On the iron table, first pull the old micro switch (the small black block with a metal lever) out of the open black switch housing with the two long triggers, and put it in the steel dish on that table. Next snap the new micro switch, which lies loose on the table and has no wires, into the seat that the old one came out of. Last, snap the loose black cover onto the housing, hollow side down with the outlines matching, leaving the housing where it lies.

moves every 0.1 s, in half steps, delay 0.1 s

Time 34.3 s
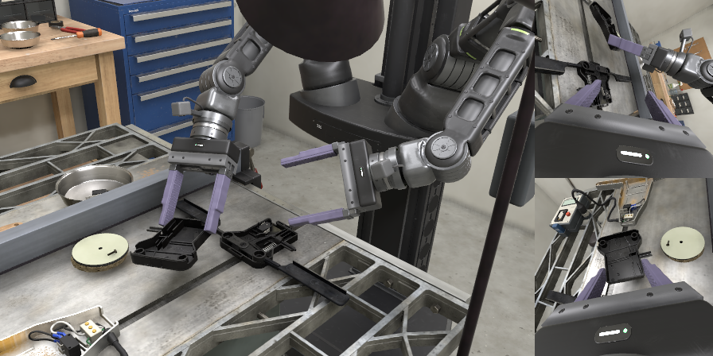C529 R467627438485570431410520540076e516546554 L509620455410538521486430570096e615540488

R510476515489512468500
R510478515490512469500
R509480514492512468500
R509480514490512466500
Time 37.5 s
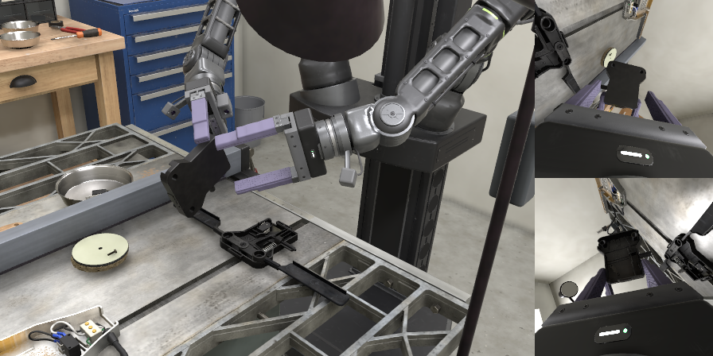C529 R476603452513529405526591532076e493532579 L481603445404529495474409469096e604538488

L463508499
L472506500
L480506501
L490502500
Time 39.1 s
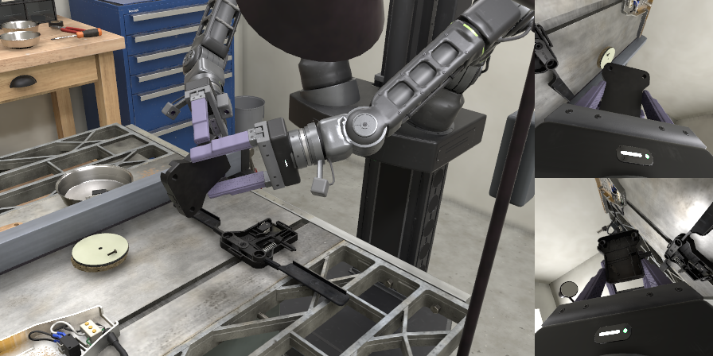C529 R476603452514529405526591532076e493532579 L473606444404528495475409468076e600542485

L500498503500500500490
L501498502500500500490
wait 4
R500498503500500500520
hold
hold
hold
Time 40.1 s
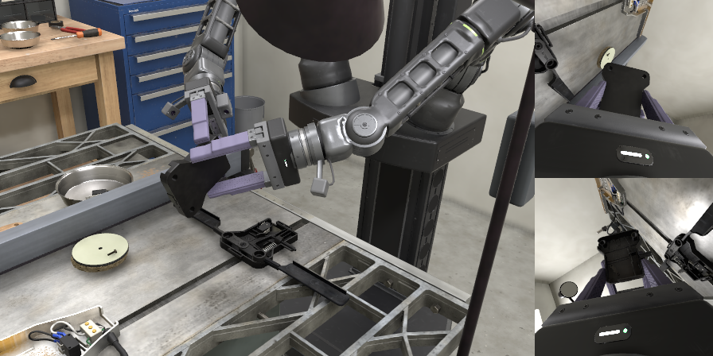C529 R476603452514530405526591532080e493532579 L473606444404528495475409468076e600542485

hold
hold
hold
hold
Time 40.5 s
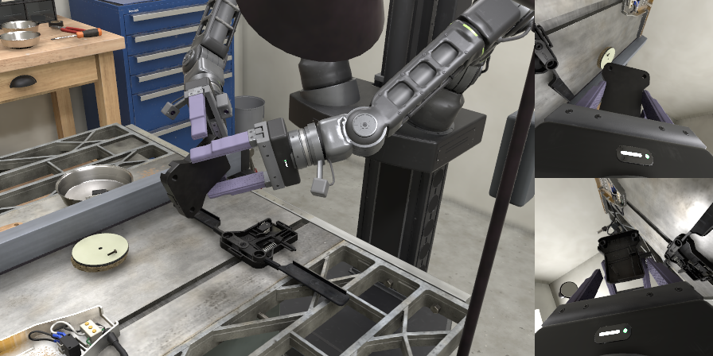C529 R476603452513530405526591532096e493532579 L473606444404528495475409468076e600542485

hold
R503498503e476510512
Re458516524
R498498504e455520527
Re456522526
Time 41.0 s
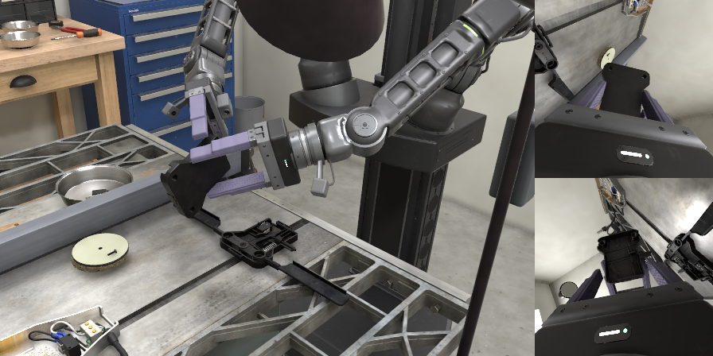C529 R476603452513530405526591532096e486534584 L473606444404528495475409468076e600542485

Re457526523
Re458528521
R500498503499500498500e458532521
Re458536521
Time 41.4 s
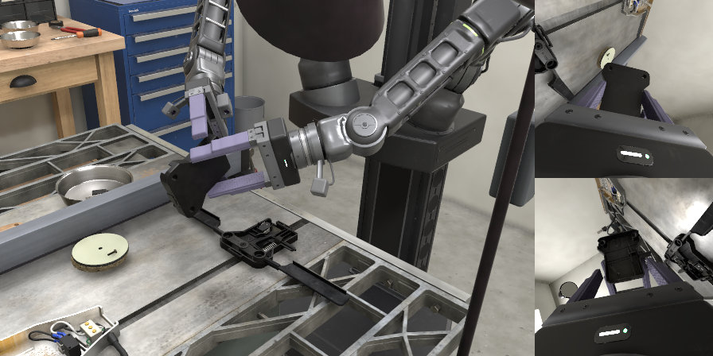C529 R476603452513529405526591532096e477540589 L473606444404528495475409468076e600542485

Re461540522
Re462542521
Re464544519
Re467544517
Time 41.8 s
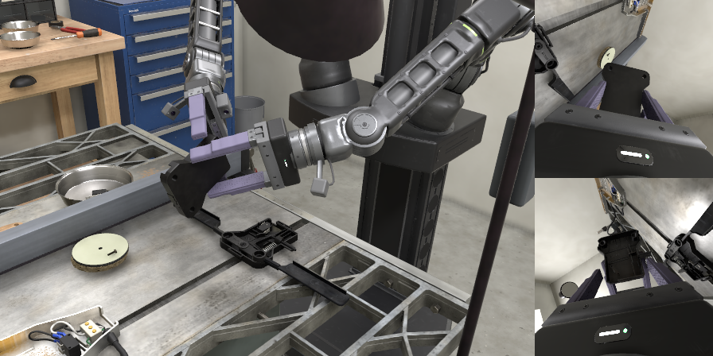C529 R476603452513529405526591532096e469549594 L473606444404528495475409468076e600542485

Re472542513
Re479534509
R502498506e485526510
R499492527e487510529
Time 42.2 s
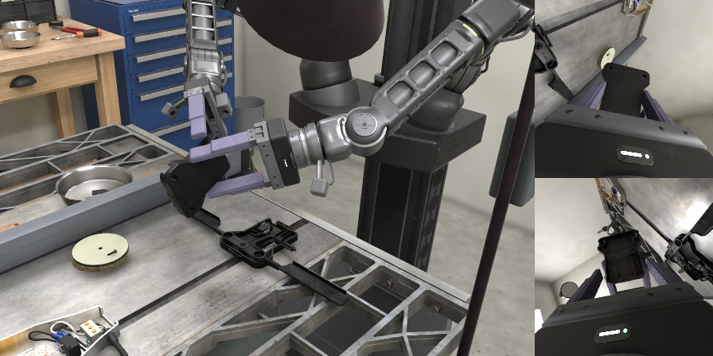C529 R476602452514529405526591532096e465555597 L473606444404528495475409468076e600542485

R498486551502498499500e482508554
R505486556506492498500e461564566 L501496504
R505486547509486495500e451616561
R503484544509482492500e463620540
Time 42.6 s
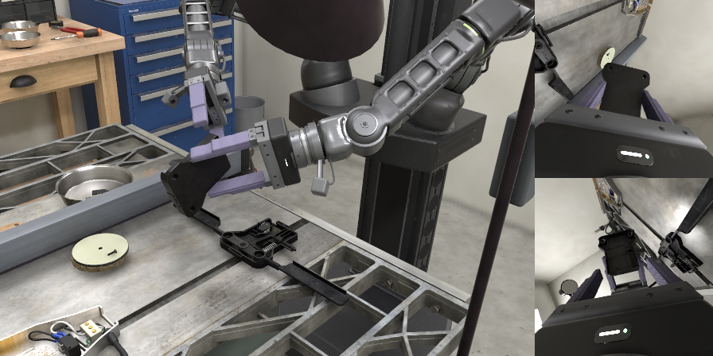C529 R476600463519533408526589537096e458566609 L473606444404528495475409468076e600542485

R505484540514478491500e480598519 L504500502495502497500
R512488537517474489500 L509504505488504492500
R517490533517470489500 L514506507481506487500
R517490530517470489500 L518510509475508482500
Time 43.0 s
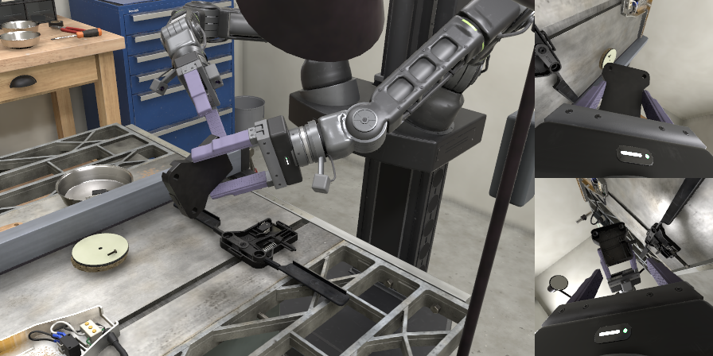C529 R478597471539541417524582552096e455582611 L474607445406533495469408477076e600540487

R519490529518470488500 L520510509473508480500
R517488530520470489500 L519510510473508480500
R517488533520472489500 L519510508473508480500
R515490534518472490500 L519510508472508479500
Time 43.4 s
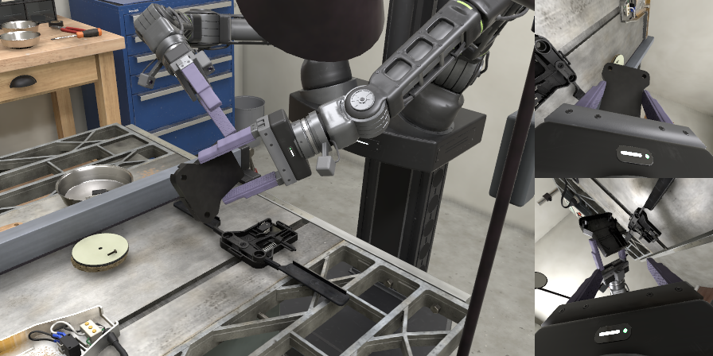C529 R481594479561548437516570569096e456583603 L479610447412548492452412501076e599534491

R513490531518472490500 L520510509472508479500
R512490527516476492500 L520510509473508480500
R512492521512482493500e512484464 L521510506473508480500
R507494515507488496500e509478477 L521510506473508480500
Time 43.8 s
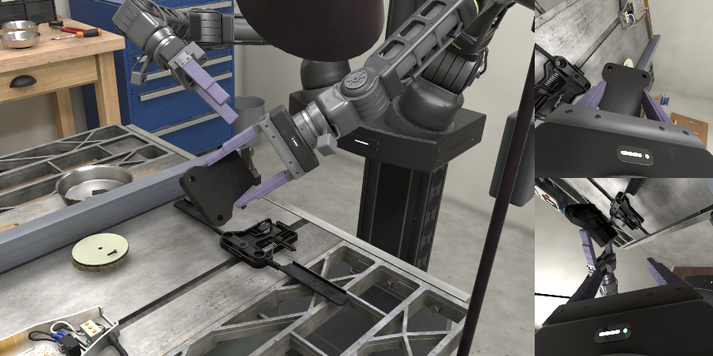C529 R484593484574549453508562578096e459580594 L483613448420558486440423522076e598529497

Re505484491 L521508506472506479500
R503498503 L520508509472508479500
L519508508473508480500
L521508506473508480500
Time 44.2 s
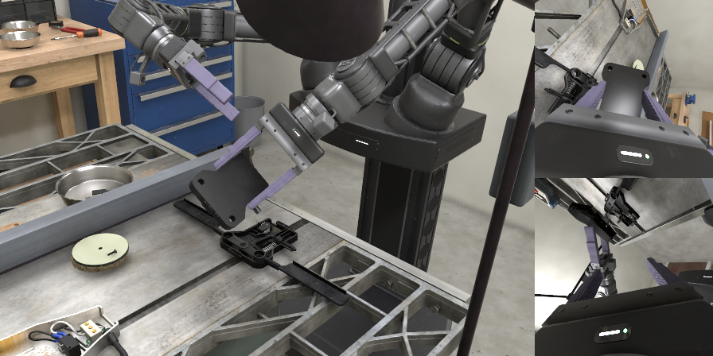C529 R484592484574550455507561579096e459578593 L487615449429566477431440541076e596524503

L521510506473508480500
L521510506473508480500e470480543
L521510506472506479500
L519508505471506480500
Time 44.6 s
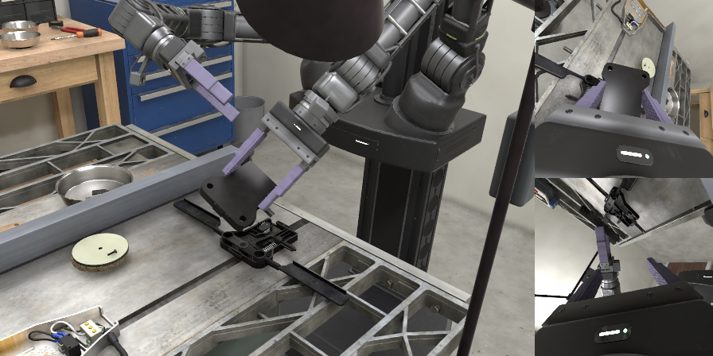C529 R484593484574550455507561579096e459578593 L491617450436570468427458554076e591520512

L519510505472508479500
L522512505473508480500
L519514505473508480500
L519520505473508480500
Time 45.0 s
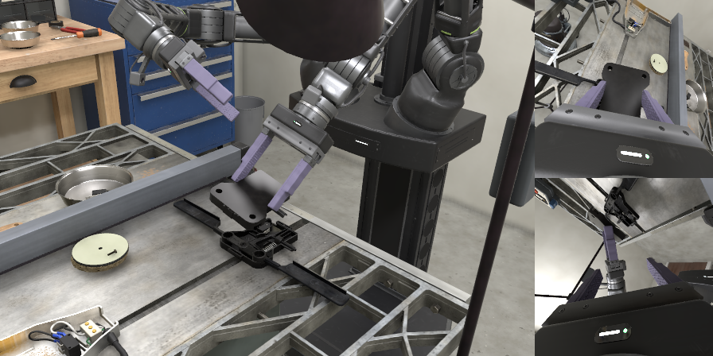C529 R484592484574550455507561579096e459578593 L496620451446571456427486567076e584517521

L518530506475506482500e467502517
L517540504480504485500e473510496
L511546501e479516478
L504544502
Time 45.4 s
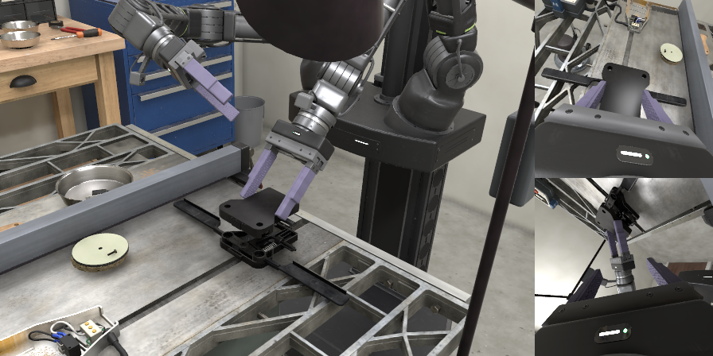C529 R483592484574550455507561579096e459578593 L498630451451570449428500569076e578518521

L501530502500500500500
L501514502
L501504502
hold
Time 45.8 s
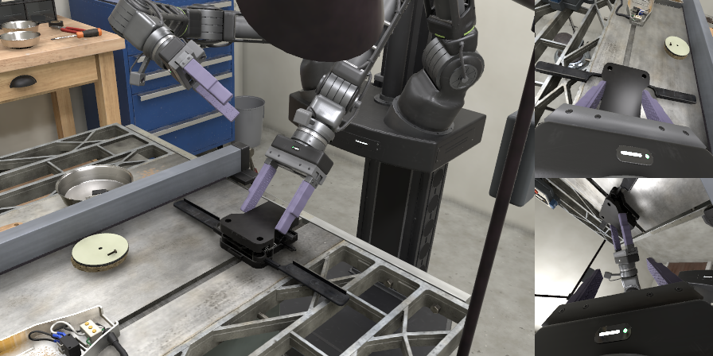C529 R484592484574550455507561579096e459578593 L498633451451571449428500569076e577520518

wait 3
L503498500
R504498502
L503498500
R503498500
hold
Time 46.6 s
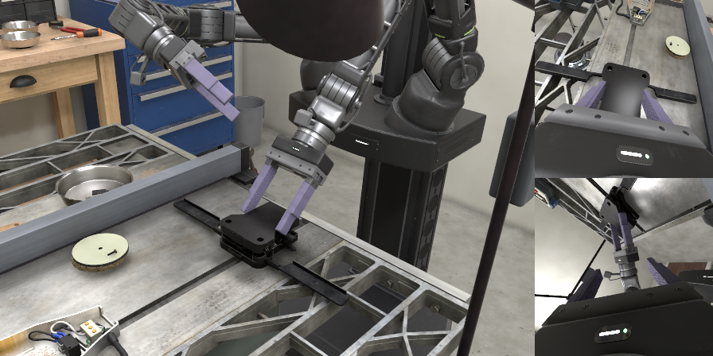C529 R484592484574550455507562579096e459578593 L498633451451571449428500569076e577520518

hold
L501506502
L500512500
L500512500
L501508502500502500500
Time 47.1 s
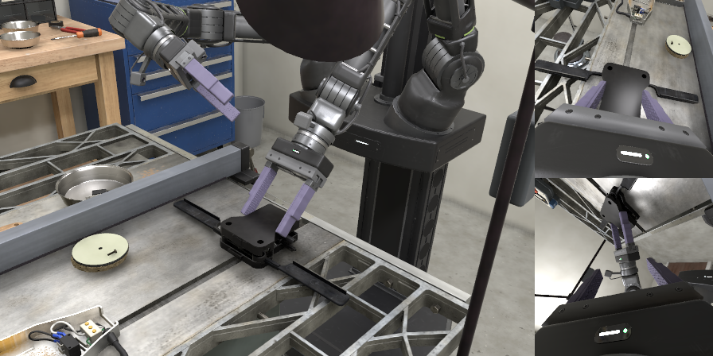C529 R484592484574550455507561579096e459578593 L498635451451571449428500569076e576522516

L504506502
L503506500
L501506502
L501508502
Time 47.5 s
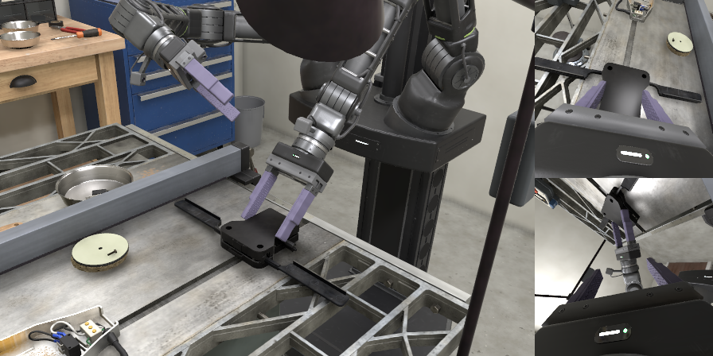C529 R484592484574550455507561579096e459578593 L498637451451571449428500570076e576522515

hold
hold
hold
L501510502502500499500
L501516502
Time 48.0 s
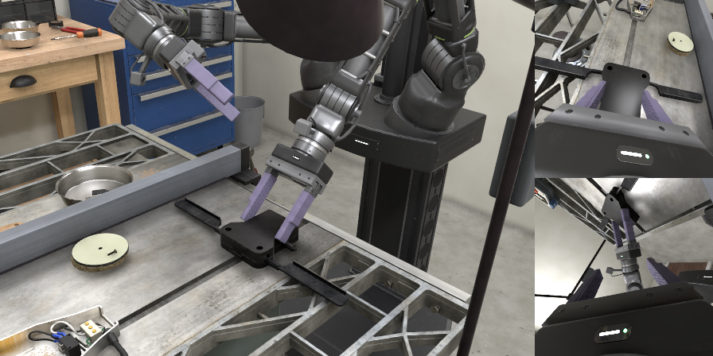C529 R484592484574550455507562579096e459578593 L498637451451571450428500570076e576523514

L503522500502500499500
L503526500503500497500
L503530500503500495500
L503532500e487514487
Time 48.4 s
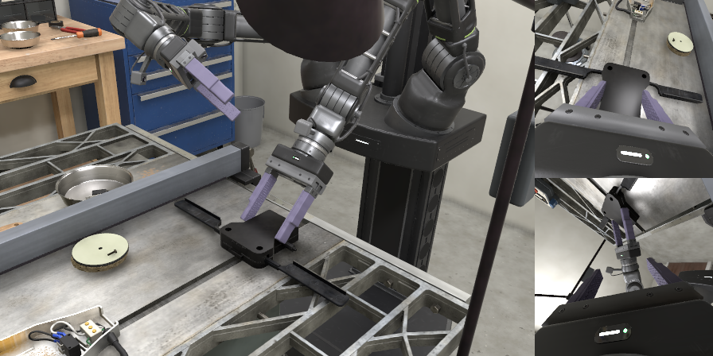C529 R484592484574550455507562578096e459578593 L498637451450570449428500570076e576523514

hold
L503528500
L503516500503500497500
L503504500502500499500
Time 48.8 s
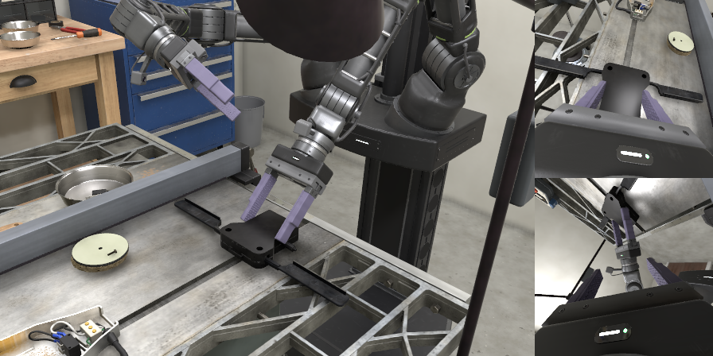C529 R484592484574550455507562578096e459578593 L498637451450570449428500570076e577523513

L503496500500500500500
L501490502498500501500
hold
hold
